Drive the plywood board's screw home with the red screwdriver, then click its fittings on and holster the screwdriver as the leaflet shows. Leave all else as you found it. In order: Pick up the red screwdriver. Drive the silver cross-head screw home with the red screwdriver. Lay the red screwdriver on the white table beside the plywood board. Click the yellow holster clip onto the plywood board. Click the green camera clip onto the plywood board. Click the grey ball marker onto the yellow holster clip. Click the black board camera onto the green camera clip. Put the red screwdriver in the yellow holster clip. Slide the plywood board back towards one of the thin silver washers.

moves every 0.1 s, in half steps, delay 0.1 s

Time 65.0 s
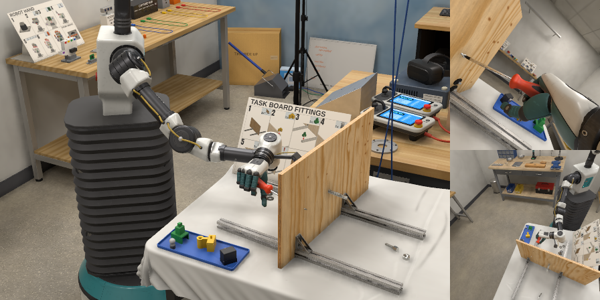C525 R507739667470575441470433432000t553518620i518528594m506533567r490534560l478536553e455722744

R495476487438482550500
R497482492456488537500
R500490496481492522500l501501501
R502498496498498514500r500503496
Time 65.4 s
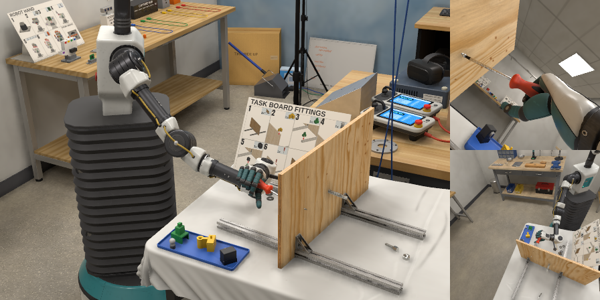C525 R506733663461532414504407464000t553518620i518528594m506534569r490535562l478537554e451726743

R503502499509500509500r500503495l501502501
R503506499514502504500
R502510501520506496500r501502494l502503499
R503512504525510490500l502503498
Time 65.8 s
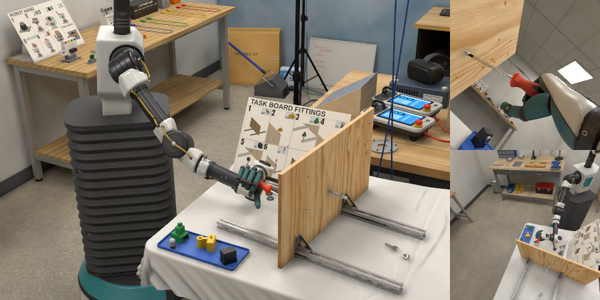C525 R506733663460530413510407463000t553518620i518529595m506535569r490534562l478537556e449727743

R505514504529512485500
R506514505529512485500r499504497l501500499
R506514505529512485500l501500498
R506514507529512485500l500500497
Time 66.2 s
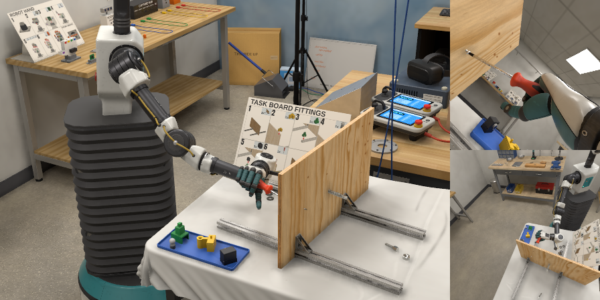C525 R506735664461544420499412452000t553518620i518529595m506535569r491534562l478538555e451726744

R506512507531512486500r499503496
R506512507531512486500r500503495
R507510508531512486500r500502494l501503497
R507510508529512485500
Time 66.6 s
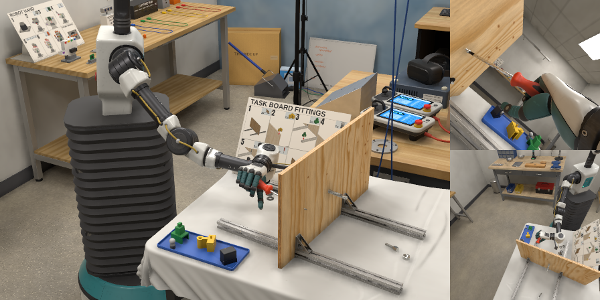C525 R506738666463562430486422439000t553518620i518529595m506535569r490535563l477536554e453724744

R509510509531512486500
R506510510531512486500r500503497l502501502
R508508511531512486500l503501503
R508508511532512484500r501504496l504502504
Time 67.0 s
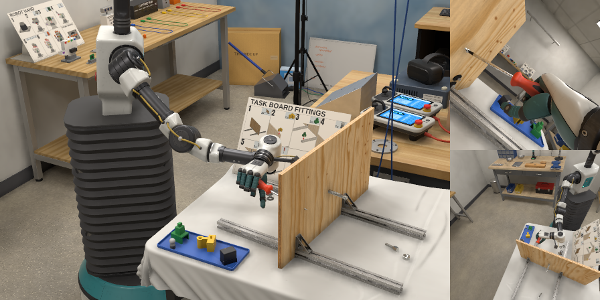C525 R507740668469578446471438427000t553518620i518529595m506535569r490534562l477537554e456722744

R509506509532512484500r501503495l504502502
R509506509532510484500r501502494l503503499
R509504509529510485500r501502493l502502497
R508504511529510485500
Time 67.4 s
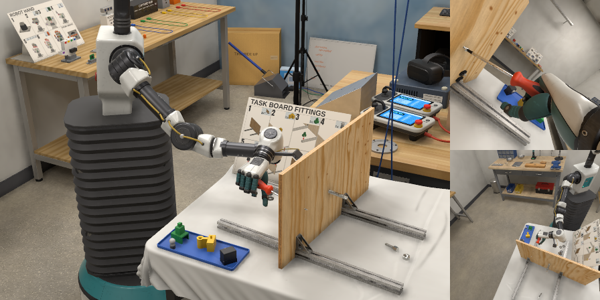C525 R509742670476589462460455420000t553518620i518529595m506535569r491535563l479538557e458719743

R508502511532510484500
R508502511532510484500
R508500511530510483500
R510500511530510483500
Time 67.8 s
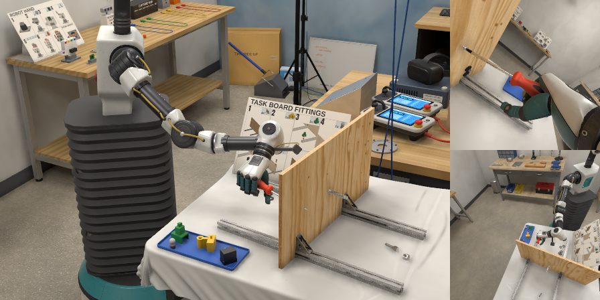C525 R510743673486597478450474417000t553518620i518528595m506535568r491534562l478538556e458716741

R511498510531510481500
R509498509531508481500
R509498509528508482500r498503497l500500498
R509498509528508482500l499500497
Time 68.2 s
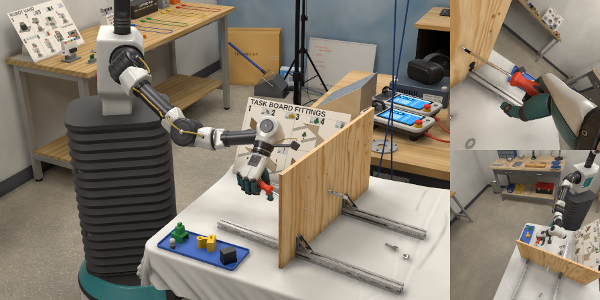C525 R512744675498600495443495418000t553518620i518528594m506535568r491534562l478538556e458713738

R509496509531510481500r497503497l498500496
R510494511531508481500r499503496
R508494511531508481500r500502494l501501498
R508494511529508481500r502502493l504502500
